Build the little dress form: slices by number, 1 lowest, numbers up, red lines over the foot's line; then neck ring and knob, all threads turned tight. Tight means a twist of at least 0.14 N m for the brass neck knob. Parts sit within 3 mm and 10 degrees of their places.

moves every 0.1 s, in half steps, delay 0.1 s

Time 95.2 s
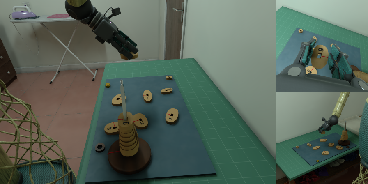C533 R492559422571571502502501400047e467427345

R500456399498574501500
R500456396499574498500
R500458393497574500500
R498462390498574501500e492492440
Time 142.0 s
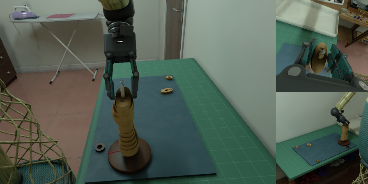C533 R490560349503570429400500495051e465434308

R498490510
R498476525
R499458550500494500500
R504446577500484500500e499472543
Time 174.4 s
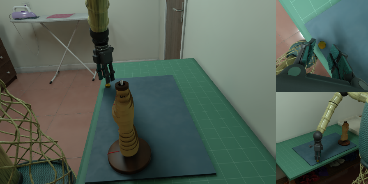C533 R456608460500600500574500432046e471463380

R501540504
R500530503
R500520500
R499512498
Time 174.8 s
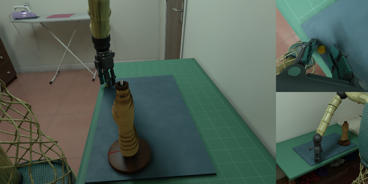C533 R457616461500600500574500432046e472469382

hold
hold
hold
hold
R500500500500500500472
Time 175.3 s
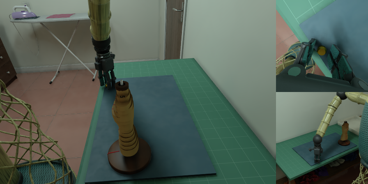C533 R457618461500600500574500432046e471470382

hold
hold
hold
hold
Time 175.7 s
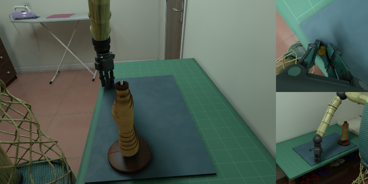C533 R457618461500600500574500432023e472470382

hold
R500488500
R500466500
R502438490500504500500
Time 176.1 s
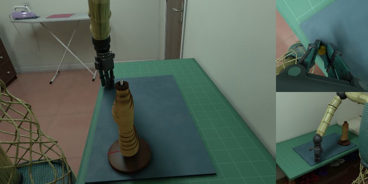C533 R457616461500600500574500432023e472470382

R507410471498510501500
R515396452498516501500e502410439
R519402432500516500500e501410422
R523412421498518501500e499420410
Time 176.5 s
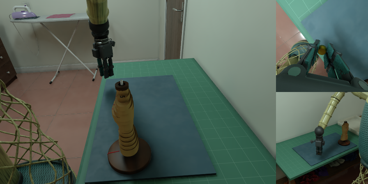C533 R459596453501600500568500426023e472454373

R528418415498520501500e495426403
R530424408498520501500e491430398
R529428403498520501500e486436395
R531432402498522501500e480442394
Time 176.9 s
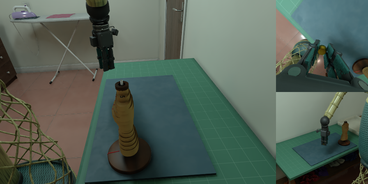C533 R465579433501600500556500417023e471437352

R531436402498524501500e476446393
R532440401500524500500e471450389
R533442398500522500500e465456389
R533444395498522501500e461462390
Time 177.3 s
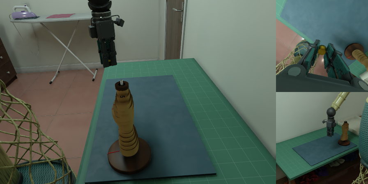C533 R471565411500600501541501409023e465425328

R533446395498522501500e456466393
R533448395498522501500
R535450394497522500500
R533452392497520500500
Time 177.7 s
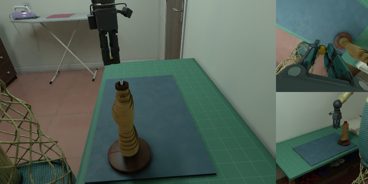C533 R479553388500600501525501403023e455417303

R533454392498520501500
R535454391498520501500e438490406
R535456391497518500500e437490414
R528460405497514500500e443496425
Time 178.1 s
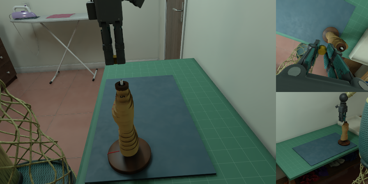C533 R486542364500600501510501401023e442415280

R523470427500510500500e457500445
R516482453e472502466
R508492481497502500500
hold
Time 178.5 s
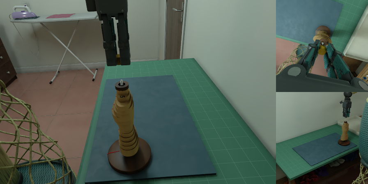C533 R490537350500600501504501400023e432415267

hold
hold
R500524500
R500546500
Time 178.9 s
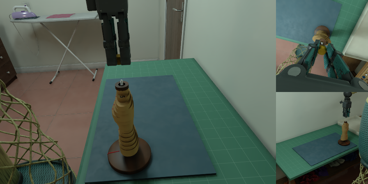C533 R490537350500600500504500400023e432414267

R501546502
R500532503
R497518503
R497508503
